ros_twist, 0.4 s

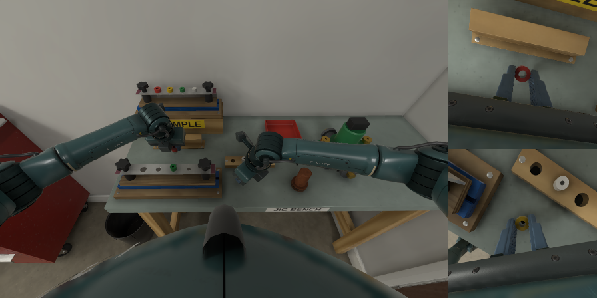R 446 -60 29, 22 22 -95, 71 -70 0, 20. L 557 181 51, 35 0 -93, -1 -100 -1, 23. Base. Head 0 49. Camera 108 0 555, 66 0 -75, 0 -100 0

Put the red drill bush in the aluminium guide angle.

right_twist: {linear: {x: 0.045, y: 0.051, z: 0.148}, angular: {x: 0.00, y: 0.00, z: 0.00}}
right_gripper: {position: 0.000}
left_twist: {linear: {x: 0.000, y: 0.096, z: 0.122}, angular: {x: 0.00, y: -0.01, z: 0.56}}
left_gripper: {position: 0.000}
cmd_vel: {linear: {x: 0.000, y: 0.000}, angular: {z: 0.000}}
head: {pan: 0.00, tilt: 0.00}
